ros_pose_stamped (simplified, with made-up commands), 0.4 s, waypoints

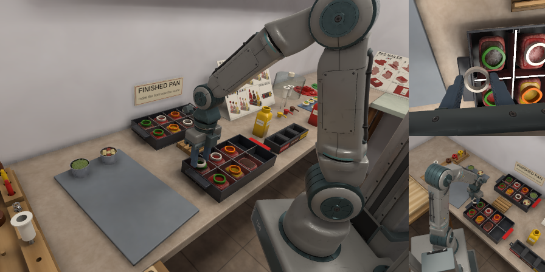R 335 -246 94, 1 0 -100, -82 -58 -1, 41. Base. Camera 473 369 578, -19 -83 -53, -98 15 12
pose: {position: {x: 0.3348, y: -0.2458, z: 0.0940}, orientation: {x: -0.888, y: 0.459, z: -0.002, w: 0.003}}
gripper: {position: 0.0411}
base: {forward: 0.0000, left: 0.0000, turn_left: 0.000}

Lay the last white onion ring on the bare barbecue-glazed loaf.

pose: {position: {x: 0.1885, y: -0.2871, z: 0.0926}, orientation: {x: -0.886, y: 0.463, z: -0.003, w: -0.001}}
gripper: {position: 0.0390}
